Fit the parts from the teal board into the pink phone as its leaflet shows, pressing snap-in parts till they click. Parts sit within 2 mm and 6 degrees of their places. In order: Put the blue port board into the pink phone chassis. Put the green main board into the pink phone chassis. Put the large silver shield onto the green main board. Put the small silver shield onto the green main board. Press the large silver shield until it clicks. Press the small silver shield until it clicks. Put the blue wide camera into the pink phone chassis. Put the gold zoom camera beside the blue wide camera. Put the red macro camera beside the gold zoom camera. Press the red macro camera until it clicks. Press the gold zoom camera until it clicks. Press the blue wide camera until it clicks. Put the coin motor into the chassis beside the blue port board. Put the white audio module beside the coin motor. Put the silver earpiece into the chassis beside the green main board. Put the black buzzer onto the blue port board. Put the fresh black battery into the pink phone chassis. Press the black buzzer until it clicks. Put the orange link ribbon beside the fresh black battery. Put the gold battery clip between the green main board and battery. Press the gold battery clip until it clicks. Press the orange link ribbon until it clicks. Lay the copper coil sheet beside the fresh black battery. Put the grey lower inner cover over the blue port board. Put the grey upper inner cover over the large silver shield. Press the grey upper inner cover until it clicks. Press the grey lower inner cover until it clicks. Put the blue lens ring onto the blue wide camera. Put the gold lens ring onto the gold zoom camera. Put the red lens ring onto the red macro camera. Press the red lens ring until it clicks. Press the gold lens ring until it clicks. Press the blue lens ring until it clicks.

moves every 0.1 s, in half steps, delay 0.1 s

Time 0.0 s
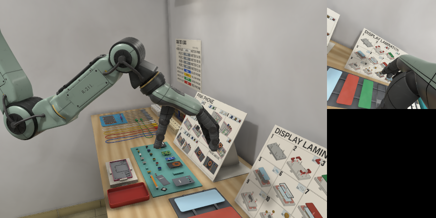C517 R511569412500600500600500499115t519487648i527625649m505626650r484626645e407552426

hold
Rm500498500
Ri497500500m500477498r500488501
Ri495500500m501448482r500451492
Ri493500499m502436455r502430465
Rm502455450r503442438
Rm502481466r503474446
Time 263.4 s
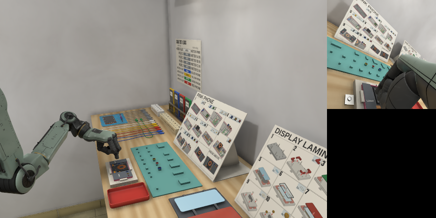C517 R440634524533594493592466480000t527553597i524557649m508552590r487549580e372612450

R512494451506500529500
R511498456505500527500
R511500463505502525500
R509500472504502519500
R506500478501500513500
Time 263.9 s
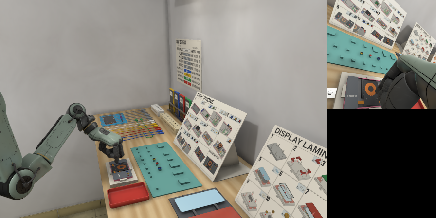C517 R442633513507600499597493478000t527553597i524557649m508552590r487549580e373612445

R502500487500500507500
hold
R500500500
hold
hold
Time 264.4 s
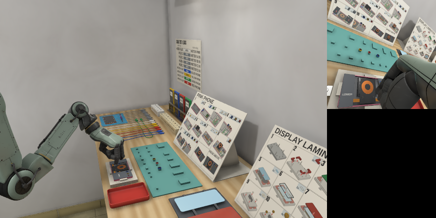C517 R442633510502600499598498478000t527553597i524557649m508552590r487549580e373612444

Rt500500509i498510503
Rt497491533i496532505
Rt494463550i496551503
Rt494443540i498549499
Rt496446516i500539494
Rt498470500
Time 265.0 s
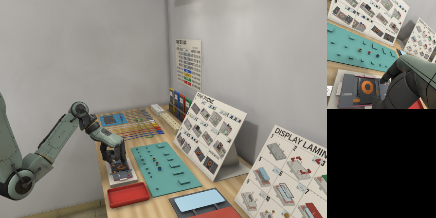C517 R442633510502600499598497478040t521519648i519604653m508552590r487549580e373612444

Rt499487498
hold
hold
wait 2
R504496500500498500500t500507501i499499500
R509494499500494500500t500511501i499496500
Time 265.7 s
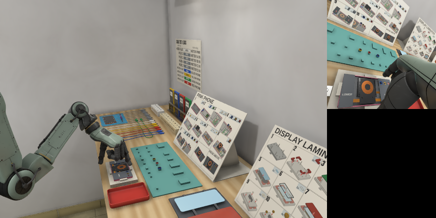C517 R442633510503600499598497478080t519487647i520620650m508552590r487549580e373612444

R513494499500492500500t500512501i500493500
R517494501500492500500t500511500i500495499
R522494501502492499500t500510500
R526496501502490499500t500510499i500496499
R531498500500486500500t500510495i500493500
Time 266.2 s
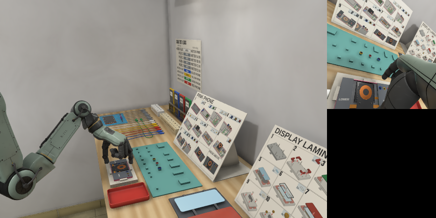C517 R446631510503600500599497485058t520504649i520610650m508552590r487549580e374612445

R535498500500486500500t501511487i500490495
R536498502500484500500t502510483i500490490
R539498502499484498500i501491485
R540498501501484497500t501506492i502492485
R539498500502484499500t500508497i502491491
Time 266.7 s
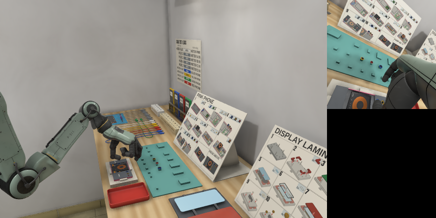C517 R456631511502600499600498499033t522521632i520594640m508552590r487549580e377612446

R539498500502482499500t501510498i502491496
R540500501502482499500t500508499i501490499
R540500501500484500500i501490500
R540500501499484498500t500503500i501495500
R540502501501484497500t500505500i500495500
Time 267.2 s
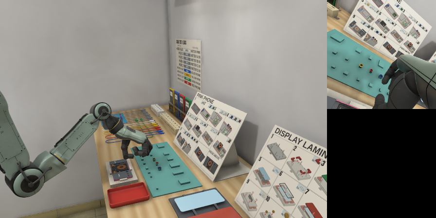C517 R467630511502600500599498516014t522533628i523579631m508552590r487549580e381611448

R538502501502484499500t500496500i500498499m500500499r500500499
R538504501500484500500t501499499i501495498m500500497r500500496
R540504501500482500500t500499500i500499500m499500500r500499500
R538510501502484499500t500503501r500500501
R536512502502484499500t500504501
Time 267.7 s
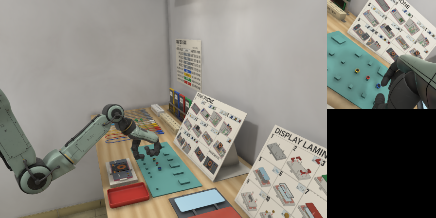C517 R479631512502600500595498532010t523533628i524573629m508552588r487548578e388610450

R533512501501486497500t500501500i500499500
R528514500501486497500t500502499i500497499m500500498r500500498
R523518500500488500500t500502500i500500501m501500500r499500500
R519518500500490500500t500502500i500499500
R512518500502490499500i500501500r500500501
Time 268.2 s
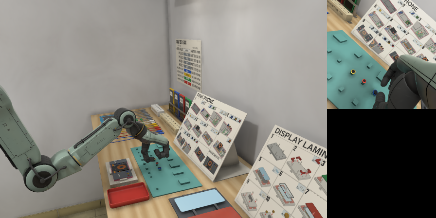C517 R487636512502600501589498545006t522537629i524573630m508552588r487549579e393609451

R507518500502490499500i500501500
R504518500500492500500
R504516500500494500500
R503512501500496500500
R500508500500496500500
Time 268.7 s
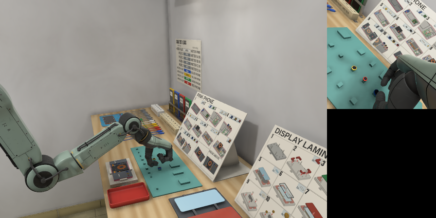C517 R490640512502600502585497552006t523538629i524574631m508552589r487549579e394608450

hold
hold
R500500500
hold
R500502500
R500508500
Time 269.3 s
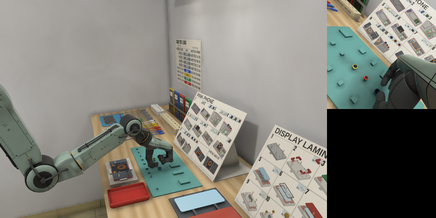C517 R490642512502600502584497554006t523538629i524574631m508552589r487549579e394608450

R497514499
R497516499
R498514501
R500508500
hold
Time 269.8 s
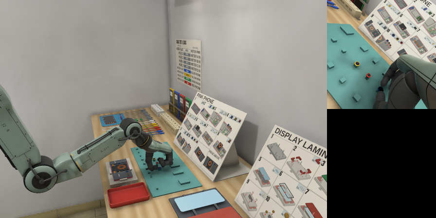C517 R489645512502600502584497554006t523538629i524574631m508552589r487549579e393609450

hold
Rt500501500i500498500
Rt500505500i501495500
hold
Ri501495500
Rt500499500i500499500
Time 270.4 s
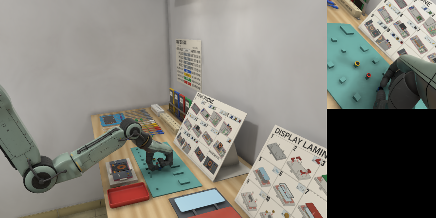C517 R489645512502600502584497554001t523542629i525571631m508552589r487549579e393609449

Rt500500499i500498499m500500498r500500498
Ri500498498m500500497r500500497
R500496500t500503499i500497499m500500496r500500496
R500490500m500500496r500500497
R500484500r500501497
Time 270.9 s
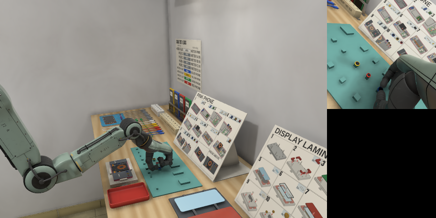C517 R489645512502600502584497554001t522541629i524569631m508552586r487549576e393609449

R500482500m500500498
R500488500
hold
hold
R493488500
R481478495
